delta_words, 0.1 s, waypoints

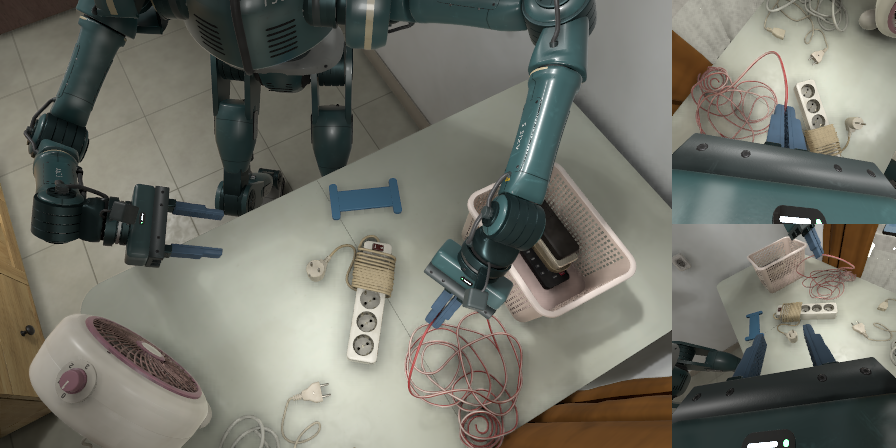R -196 665 274, 88 47 6, 6 2 -100, 52. L 148 728 157, -35 84 -41, -78 -2 63, 2. Camera 911, -1 92 40, 100 1 0

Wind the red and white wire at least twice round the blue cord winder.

R right 11 down 38 near 4 ccw 1 tipright 1 close 12 L left 41 up 53 away 38 tipnear 1 cw 12 tipleft 2 close 2
